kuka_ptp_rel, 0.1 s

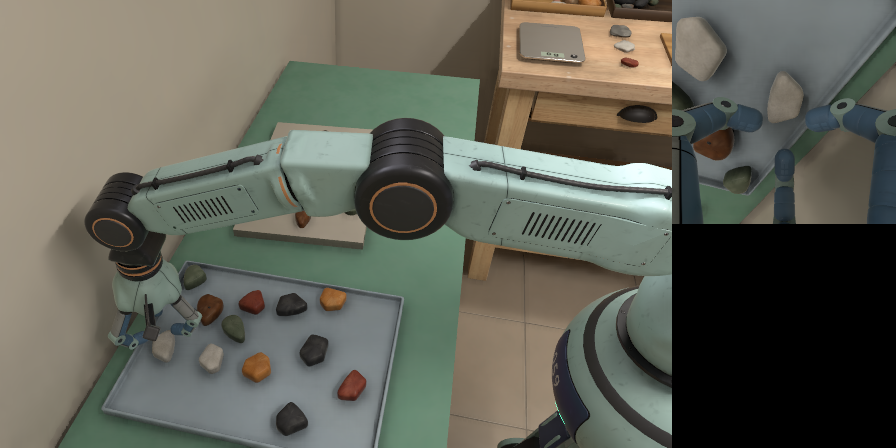R joints 1 70 36 -1 67 5, 719 -13 49, 7 -2 -100, 99 -10 7, 39, tips 0 -28 132, 24 14 133, -24 14 133. Torso joints 322. Base. Camera 382 474 765, 9 -72 -69, -99 -11 -1

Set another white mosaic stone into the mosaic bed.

PTP_REL {A1 -0.19, A2 0.58, A3 -0.91, A4 -0.03, A5 0.34, A6 0.19}
GRIP(39.6)
